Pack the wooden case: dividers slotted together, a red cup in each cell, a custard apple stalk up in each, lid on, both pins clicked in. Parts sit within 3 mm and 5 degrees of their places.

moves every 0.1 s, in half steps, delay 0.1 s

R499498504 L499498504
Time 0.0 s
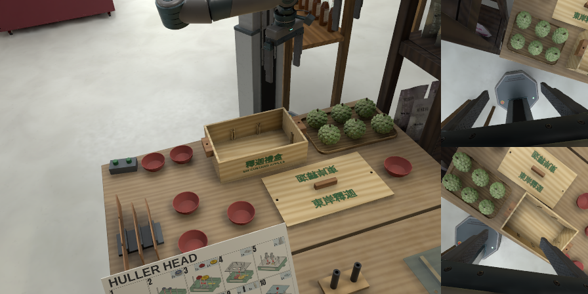C541 R543668532500600500426500433128e458607538 L611659601500600500426500433128e690602630

B498497500
B494488500
B488476500
L494498501 B482464500
R490500498 B477454500
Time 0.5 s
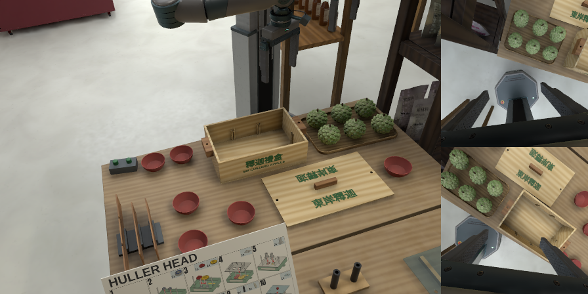C541 R537667531499600500426499433128e453606537 L606659600499600500426500433128e685602628

B473446500
B471442499
B470440499
B471442500
B473445500
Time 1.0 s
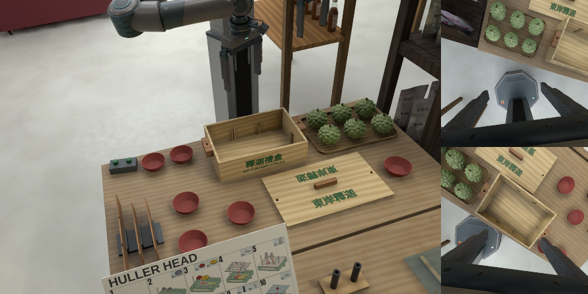C541 R505668522500600500426500433128e424606529 L573659591500600500425500433128e656602620

B476452500
B480460499
B485470500
B491482500
B497492499
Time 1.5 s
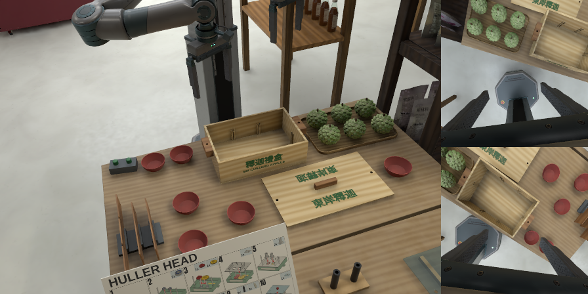C541 R482668515500600500426500433128e400607522 L550659584500600500425501433128e631602614

B504492493
B511482484
B518470474
B522459464
B526449457
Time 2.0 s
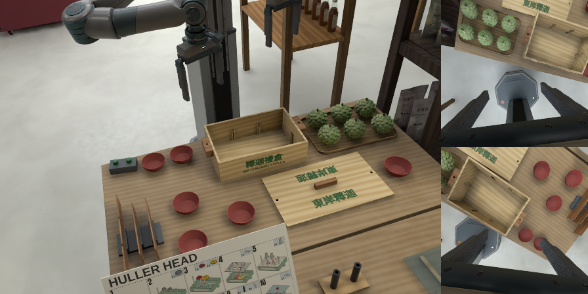C541 R473667508499600500422499437128e390607518 L545659574499600500422499437128e625602601

B529443452
B531440450
B531440448
B530441449
B529445452
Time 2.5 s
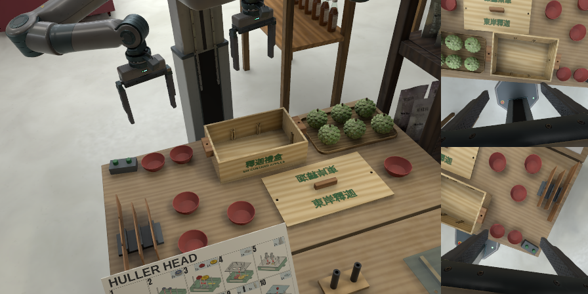C541 R433668483500600500412500452128e355607508 L515659534500600500412500452128e601602550

B526450458
B522458464
B517468473
B511480482
hold
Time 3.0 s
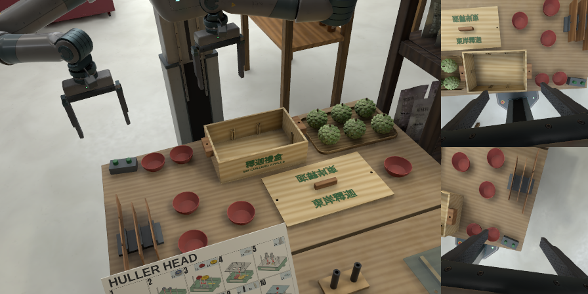C541 R401668469500600501407501463128e326607505 L489659510501600501407501464128e575602511

hold
hold
hold
hold
hold
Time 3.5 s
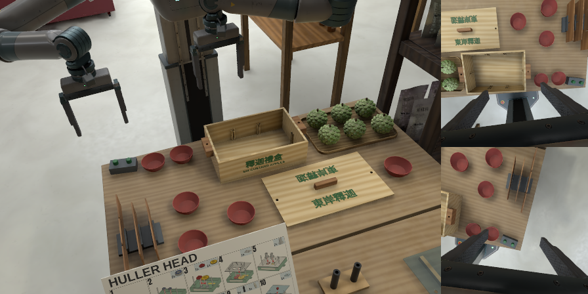C541 R401667470500600500407500464128e324607505 L490659510500600500407500464128e573602508

hold
hold
hold
hold
hold
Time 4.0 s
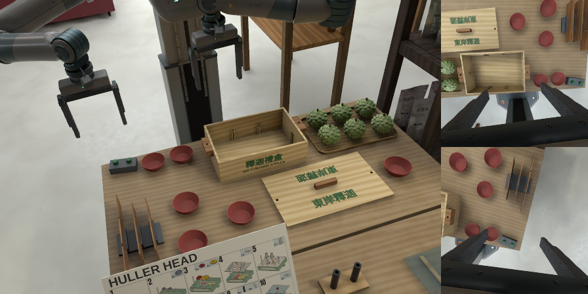C541 R400667469500600500407500464128e323607505 L489659509500600500407500464128e573602508

hold
hold
R504506489500500500460 L516502501
R510516469500502500460 L537506499
R516532436500502500460 L572514493
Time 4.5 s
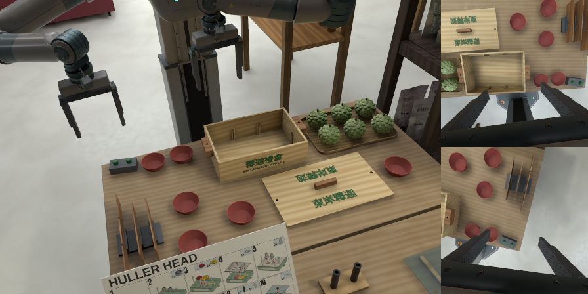C541 R400668468500600500407500464105e324607505 L490659509500600500407500464128e573602508

R521546408500504500460 L602522488
R525556389498504500460 L623528484
R528562381498506502471 L632530482
R527562379 L634528482
R527562377498504502500 L631528484
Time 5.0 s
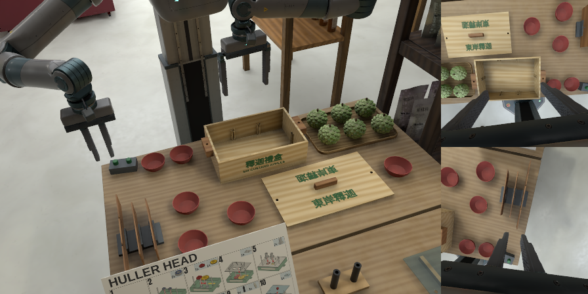C541 R405679447500600501406501467029e334620497 L512665506500600500407500464128e593602522

R525562378498504502500e587552449 L631528484
R524560384496506501500e586544451 L631528484
R520548406e573532459 L634528482
R515532432e555520469 L633528484
R509516463 L633528484
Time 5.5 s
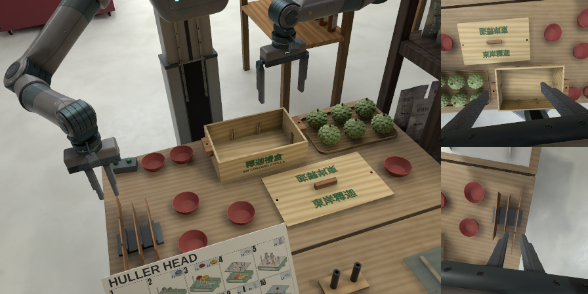C541 R410692423500600501405500470029e352631486 L540671501500600501407500464128e612601543

L633528484
L632528482
L632528482e531488565
L632528482e526488558
L634528482e521490551
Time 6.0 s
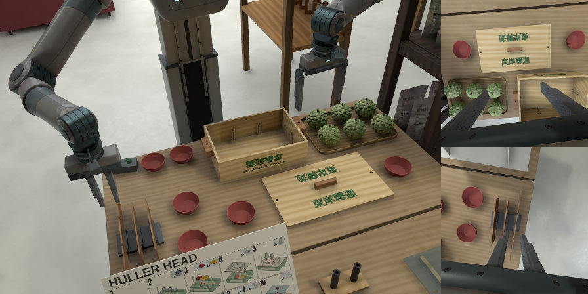C541 R411693419500600500405500470029e355632484 L569678497499600501407500464128e621599561

L632528482e515494539
L632528482
L632528482
L632528482
L629528483
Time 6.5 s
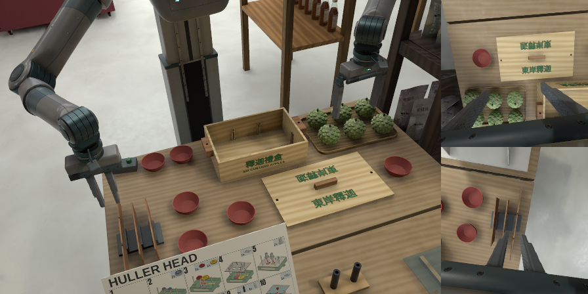C541 R411693419500600499405499470029e355632485 L597684493499600501407500464128e625598570

L621526484
L598520488
L569514490
L536506494
L514502499
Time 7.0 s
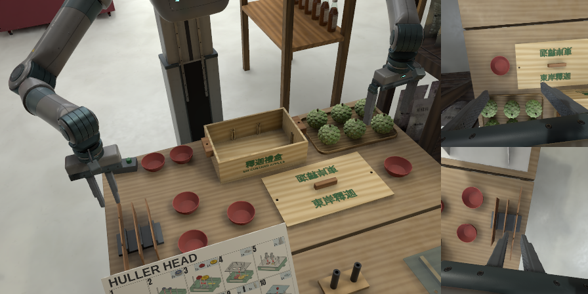C541 R411693419500600499405499470029e355632485 L619689489499600501407499464128e625599572

hold
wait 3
L498496502
R497496504 L497496504
hold
hold
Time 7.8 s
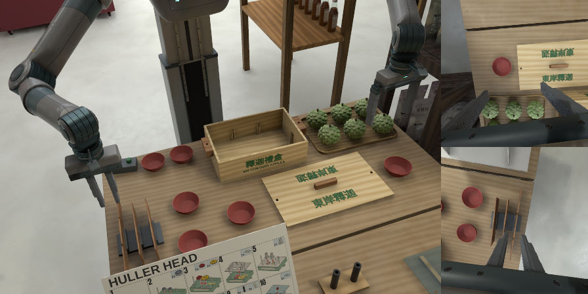C541 R411693419500600500405499470029e355632485 L620689489500600500407500464128e625599572

R500498502
hold
hold
R500516502
R498536502
R495572503
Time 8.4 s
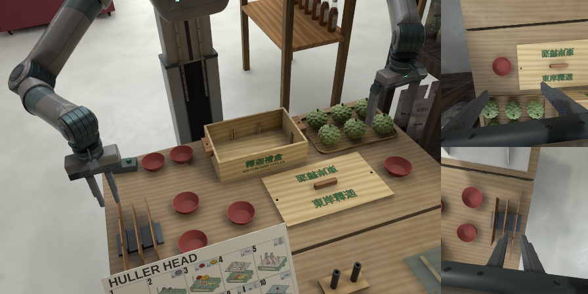C541 R411693419500600499405499470029e355632485 L620689489500600500407500464128e625599572

R496600501500500498500
R493622503
R494628501e534548516
R496616501
R497598504
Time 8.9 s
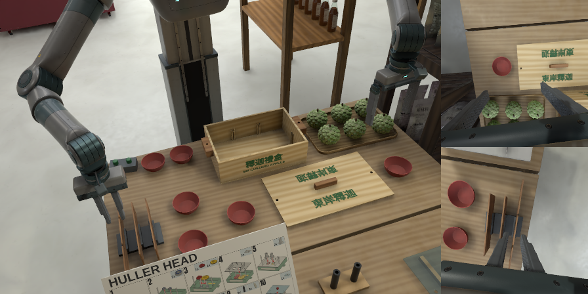C541 R410715419500600500405500470029e358639487 L620689489500600500407500464128e625599572

R498576502
R500556502
R500534502
hold
hold
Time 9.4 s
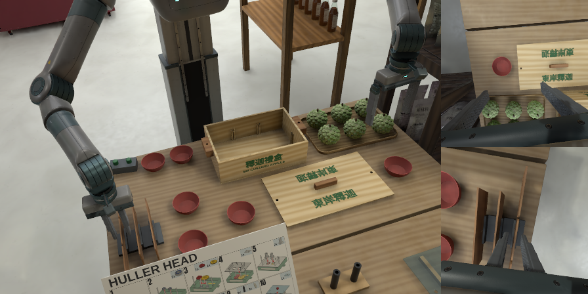C541 R410731419500600500405500470029e364645489 L620689489500600500407500464128e625599572

hold
hold
R500498502500502500470
hold
hold
R500498502500500500500
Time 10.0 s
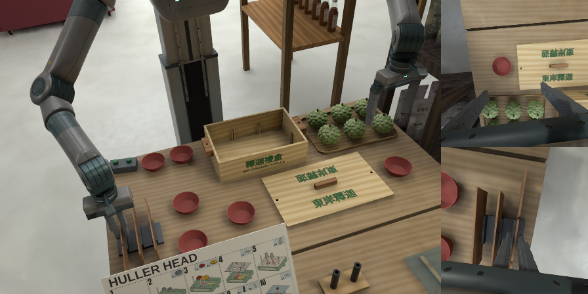C541 R410732420500600500404500471003e364645489 L620689489500600500407500464128e625599572

R500488502
R500474502
R500444500
R500410500e479474490
R500382500e474466487
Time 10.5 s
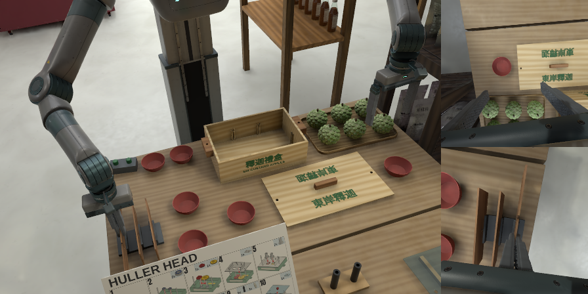C541 R410728420500600500404500471003e362643489 L620689489500600500407500464128e625599572

R499368504e475460483
R515380517502506500500e483466485
R541408540502516500500e498486491
R569446566502526500500e514512501
R589474582500534500500e529534507
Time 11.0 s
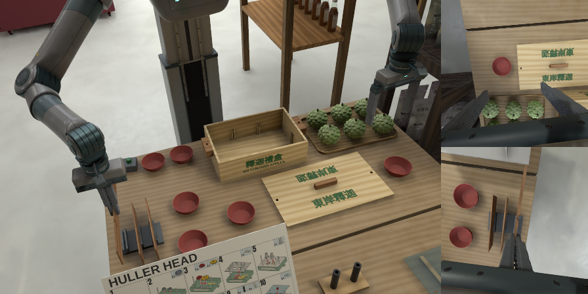C541 R412704422500600500403500474003e357636487 L620689489500600500407500464128e625599572

R599492590500536500500e541546512
R601500592500538498500e547550511
R603502592500538498500e545536500
R601502592502538498500e543522490
R600500594502538500500e546512482
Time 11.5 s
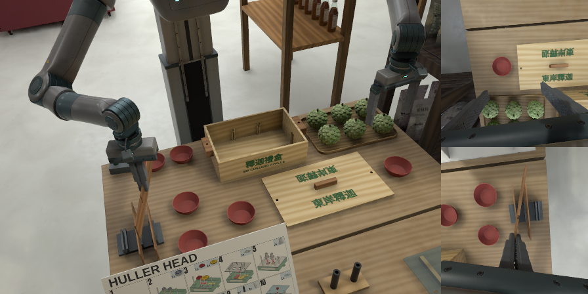C541 R432701440500600499400500500003e363645489 L620689489500600500407500464128e625599572

R602502594502538498500e551506475
R602502594500540498500e556504472
R601502592500540498500e563504469
R601500592500540498500e569500466
R600500594502538498500e579502468
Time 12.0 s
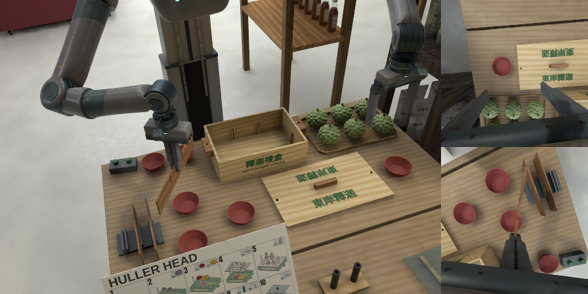C541 R454702459500600499404500529003e374646485 L620689489500600500407500464128e625599572

R600500594502538498500e585500467
R600500594502538498500e593500469
R601500592500540498500e601498472
R600500594500540498500e607492471
R600502594500538500500e614494478
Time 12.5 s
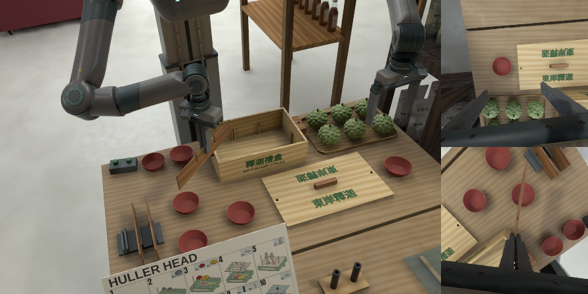C541 R476703479500600500416500555003e392647478 L620689489500600500407500464128e625599572

R599502594502538500500e619494484
R599502594502538500500e621496492
R599500592502540498500e622496500
R599500592500538498500e623490505
R595500589500538498500e618500520
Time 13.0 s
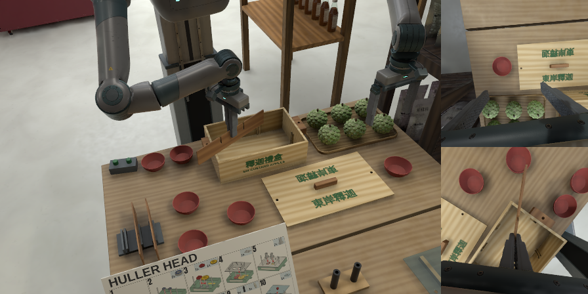C541 R498704499499600500435500576003e418646475 L620689489500600500407500464128e625599572

R581498578500532498500e603502525
R562498560500524498500e578496517
R536498537500516498500e552486504
R517498517
hold
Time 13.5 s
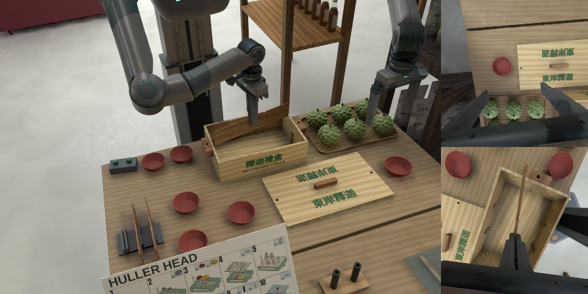C541 R515704514500600500453500589003e439645478 L621689489500600500407500464128e625599572

R498498502
hold
hold
hold
hold
hold
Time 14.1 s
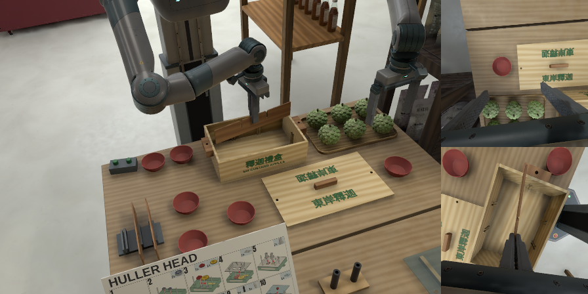C541 R516704514500600500455500589003e439644478 L620689489500600500407500464128e625599572

R496498499
hold
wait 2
R496514501
R494528501
R494544501500508502500
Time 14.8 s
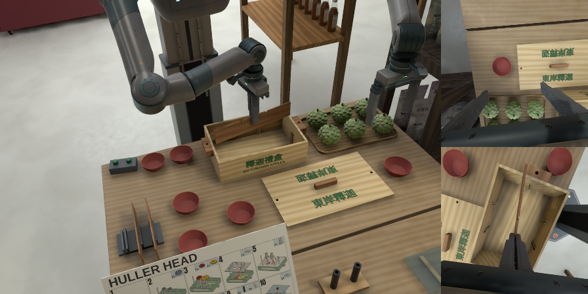C541 R516704514500600500455500589003e439644478 L620689489500600500407500464128e625599572

R494548501500518500500
R496548501500528500500
R496546501498534500500
R498542502498526500500
R496542501
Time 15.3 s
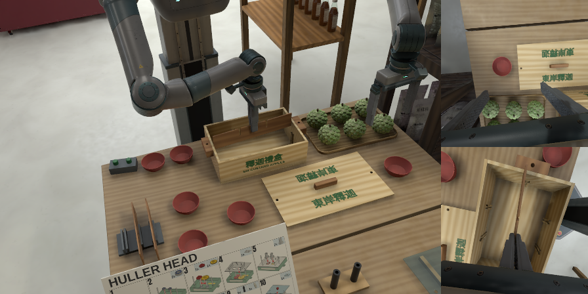C541 R515714514500600500467500594003e437649482 L620689489500600500407500464128e625599572

R496542501
R496544501
R496552501
R496558499500500500500
R496556501
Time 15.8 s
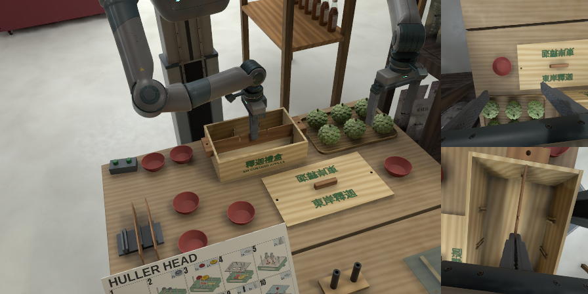C541 R515724514499600500473500596003e436653485 L620689489500600500407500464128e625599572

R496546499
R496528499
R496514499
hold
R496500501
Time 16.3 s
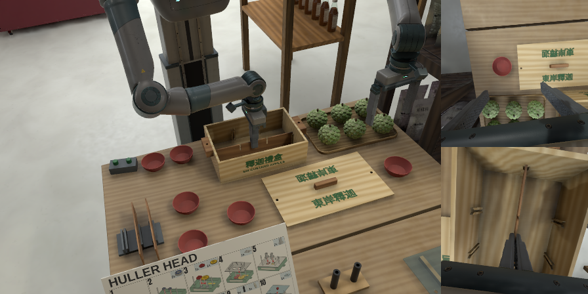C541 R515733514499600500474500596003e435656488 L620689489500600500407500464128e625599572

hold
R496500501500500500517
hold
hold
hold
R498494502
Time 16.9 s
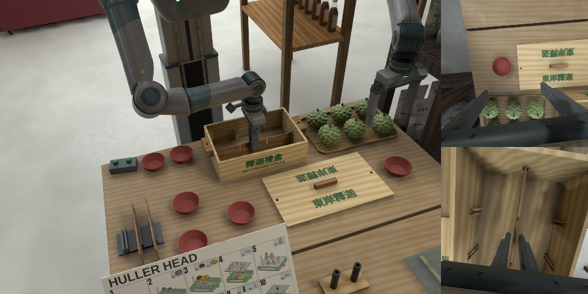C541 R515733514499600500474500596020e435656488 L620689489500600500407500464128e625599572

R498482502
R498462502
R500428500
R498400500
R488390490500494500500
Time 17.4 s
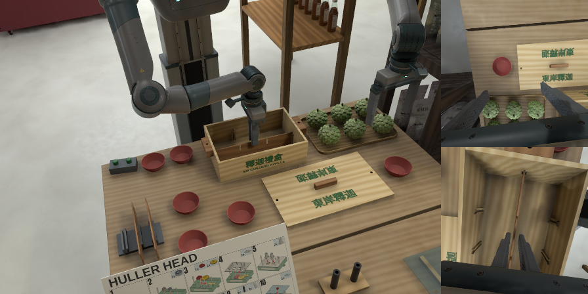C541 R515726514500600500474500596020e435654486 L620689489500600500407500464128e625599572

R473400479500488500500
R451432456500476500500e458460452
R434464439500466500510e434460451
R420488426500458500500
R415496421500454500500
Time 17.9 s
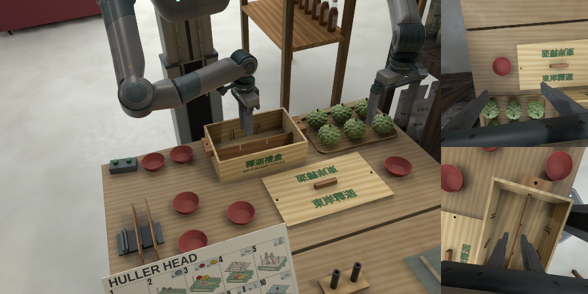C541 R507710506500600499460501591030e430646477 L620689489500600500407500464128e625599572

R411498420500454502500
R411500418500454502500
R413500419500454502500
R413500419500454500500
R413498419500454500500
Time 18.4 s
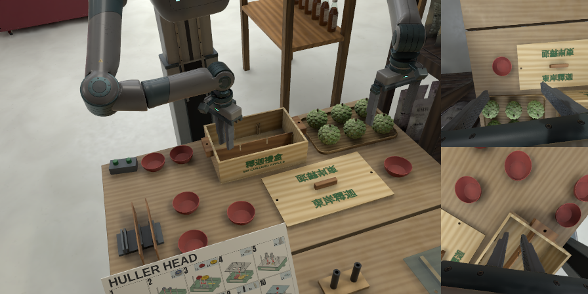C541 R489710489500600499431500572030e409635467 L620689489500600500407500464128e625599572

R411500418500454500500
R411498418500454500500
R411500418500454500500
R413500419500454500500
R413500419500454500500
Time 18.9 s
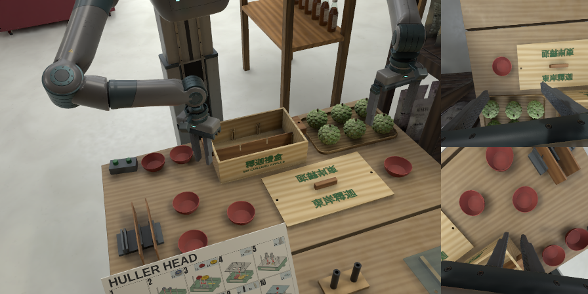C541 R470710471500600500411500545030e389624464 L620689489500600500407500464128e625599572

R413498419500454500500
R411500420500454502500
R411500420500454502500
R411500420500454500500
R413498419500454500500
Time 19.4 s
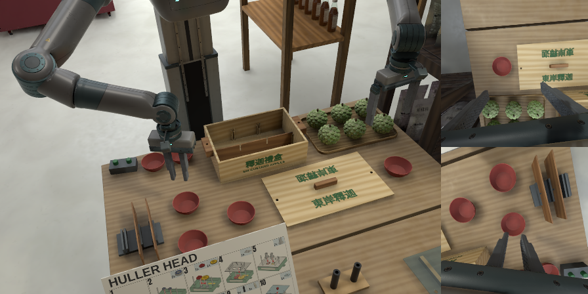C541 R452710454500600500401500512030e374614464 L620689489500600500407500464128e625599572

R413498419500454500500
R415500421498454500500
R419498424498458500500
R432498439498466500500
R451498456500474502500
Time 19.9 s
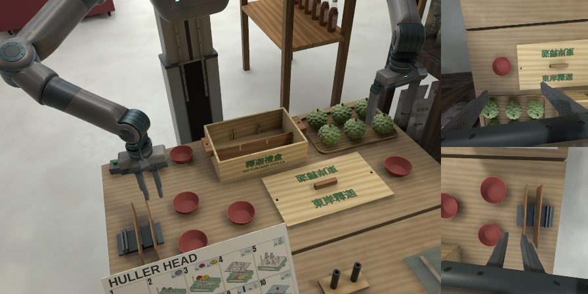C541 R434710437500600500402500479030e363608467 L620689489500600500407500464128e625599572

R472498476
hold
hold
hold
hold
hold
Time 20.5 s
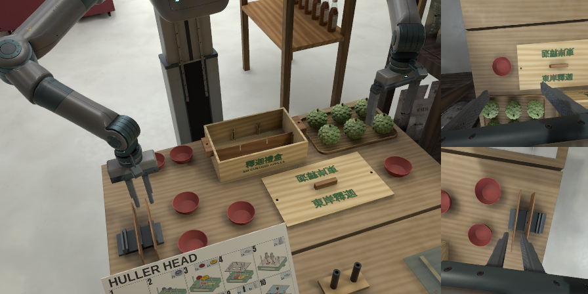C541 R429710432499600500404499471030e361606468 L620689489500600500407500464128e625599572

hold
R502498502
hold
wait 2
R498512502
R497528504
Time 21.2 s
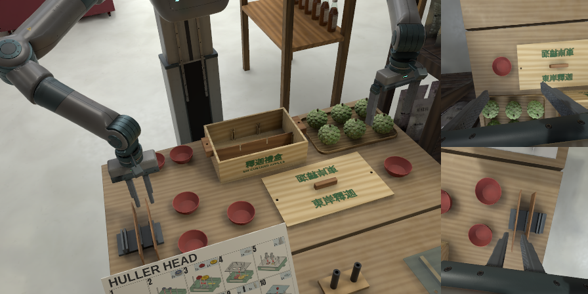C541 R429710432499600500404499471030e361606468 L620689489500600500407500464128e625599572

R497554504498498498500
R497570504
R495580503
R496576501
R498562502
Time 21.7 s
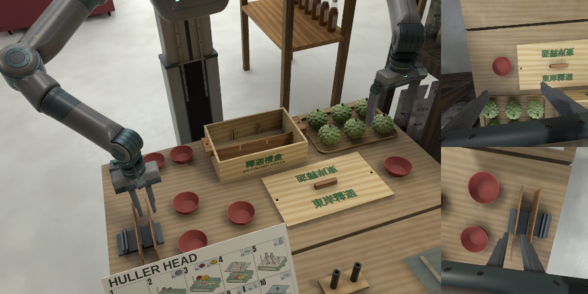C541 R429723432500600500405500470030e364612468 L620689489500600500407500464128e625599572

R499546504
R500526502
hold
hold
hold
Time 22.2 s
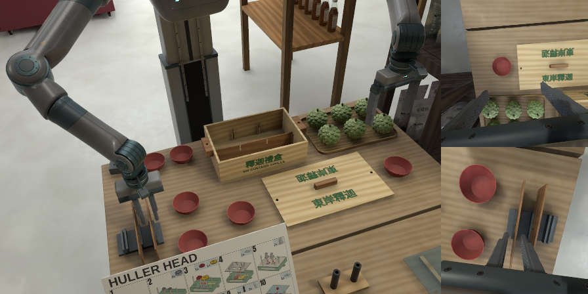C541 R429731432500600500405500470030e367617469 L620689489500600500407500464128e625599572

R498498502500500500470
hold
hold
hold
R500494502
R500482502
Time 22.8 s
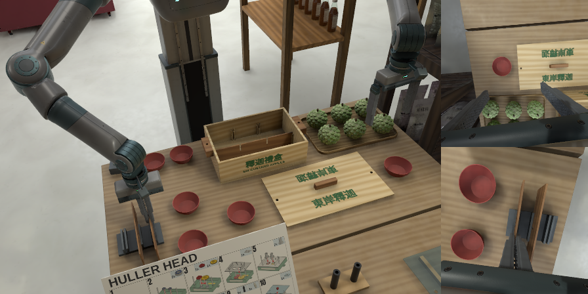C541 R429731432500600500405500470003e367617469 L620689489500600500407500464128e625599572

R500462502e496474491
R500426500e483458491
R500396502
R500372502
R504370509
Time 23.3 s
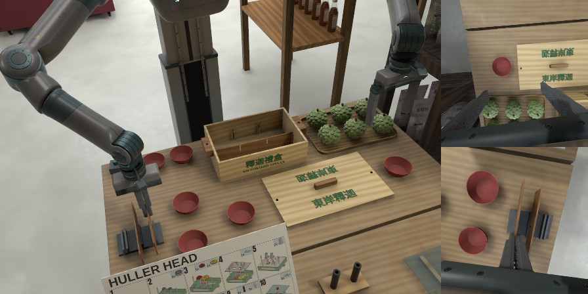C541 R429721432500600499405500470003e363611468 L620689489500600500407500464128e625599572

R529394530
R556426557502498500500
R583462581502496500500
R595484591502494500500
R598498596500494500500e570522472
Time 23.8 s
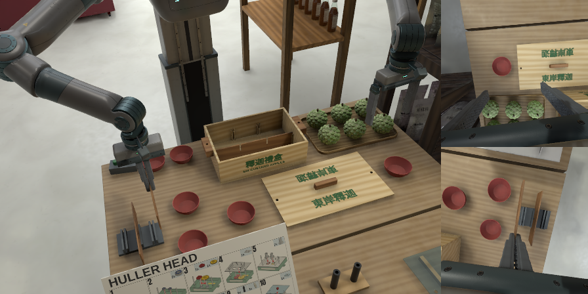C541 R437701440500600499405500469003e361603467 L620689489500600500407500464128e625599572

R600502598500492500500
R598502598500492500500
R598504598
R598502598502494498500
R598502598502494498500
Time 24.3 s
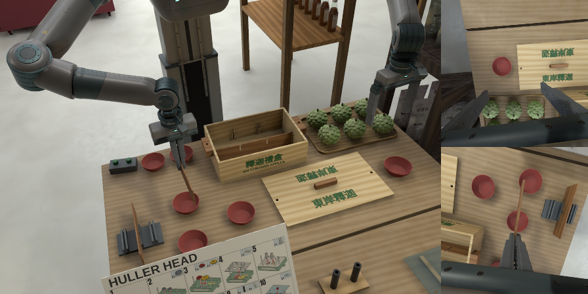C541 R458701460500600499407499465003e377608461 L620689489500600500407500464128e625599572

R600502598500492498500
R598502598500494500500
R598502598500494500500
R598502598500494500500
R598502598500492498500
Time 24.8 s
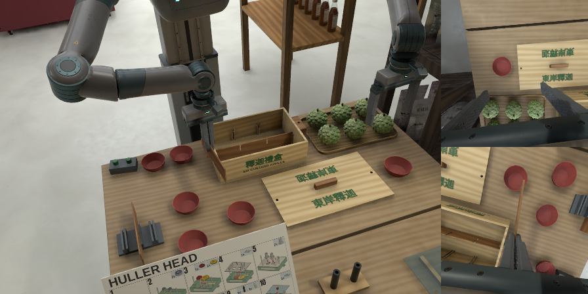C541 R480702480500600500408500460003e400617459 L620689489500600500407500464128e625599572

R598502596
R596500595500494498500
R596500595500494498500
R596500597500492500500
R596502595500494500500
